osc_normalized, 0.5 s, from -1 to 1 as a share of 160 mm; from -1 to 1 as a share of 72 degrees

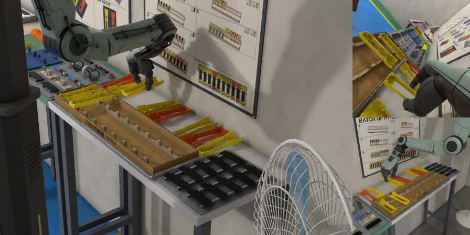R 577 -88 74, 16 -9 -98, 49 87 0, 14, tips 20 33 148, 20 82 150, 8 52 82, -13 49 72. Base. Camera -1048 -806 870, 83 31 -46, 36 -93 2

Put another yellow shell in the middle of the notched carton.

[-0.514, 0.564, -0.006, 0.025, 0.037, -0.029, 0.99, 0.000, 0.000, 0.000, 0.000, -0.007, -0.005, 0.001, 0.007, -0.029, 0.000, 0.005, -0.015, 0.000, 0.000, 0.000]
